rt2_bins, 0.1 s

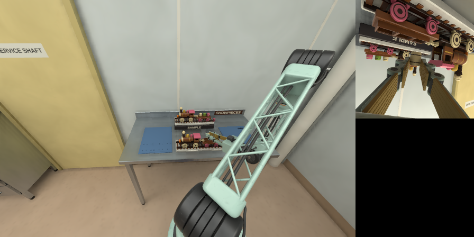R 236 -596 1036, 90 -34 -27, 35 94 0, 27. Base. Camera 31 138 1691, 48 -67 -57, -81 -58 0

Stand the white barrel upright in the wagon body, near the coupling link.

0 128 129 126 128 128 127 226 128 128 128
